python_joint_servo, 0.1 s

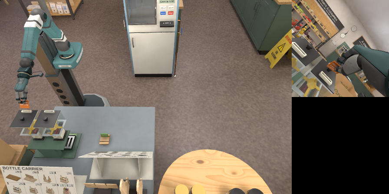R joints 91 16 102 -6 -8, 60 -665 1209, -9 -52 -85, 10 -85 51, 1, tips 15 39 124, 24 54 125, 7 54 125. Torso joints 664. Base. Camera 859 -1353 2067, -6 64 -76, 100 4 -5
arm.servo_j([1.584, 0.282, 1.778, -0.110, -0.143])
arm.gripper.move(0.001)
arm.move_thumb(0.015, 0.039, 0.124)
arm.move_index(0.024, 0.054, 0.125)
arm.move_middle(0.007, 0.054, 0.125)
torso.move(0.664)
base.move(0.000, 0.000, 0.000)

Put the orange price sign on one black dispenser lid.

arm.servo_j([1.582, 0.282, 1.778, -0.110, -0.143])
arm.gripper.move(0.000)
arm.move_thumb(0.016, 0.048, 0.121)
arm.move_index(0.023, 0.050, 0.124)
arm.move_middle(0.006, 0.049, 0.123)
base.move(-0.015, 0.000, 0.002)
